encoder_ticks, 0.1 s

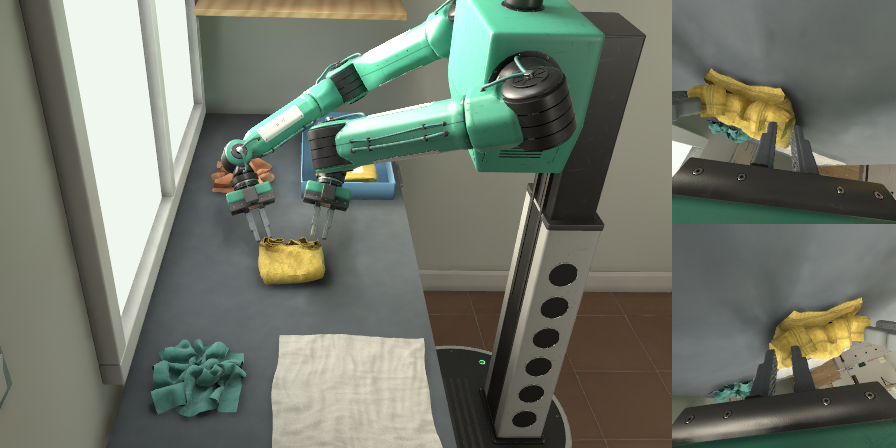R joints 50 28 -74 69 -71 69 -80, 565 -75 830, -33 66 -67, -94 -28 18, 18. L joints 66 -21 -122 65 70 -108 7, 428 -84 832, 19 72 -67, -98 8 -19, 18. Torso joints 757. Base. Camera 460 1300 1782, -4 -83 -55, -100 3 3
2615,2371,1206,2828,1242,2835,1142,18,2798,1805,656,2788,2849,816,2127,18,757,0,0,2048

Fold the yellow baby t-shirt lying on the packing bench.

2644,2385,1182,2849,1208,2845,1193,18,2810,1813,681,2820,2841,840,2150,18,757,0,0,2048
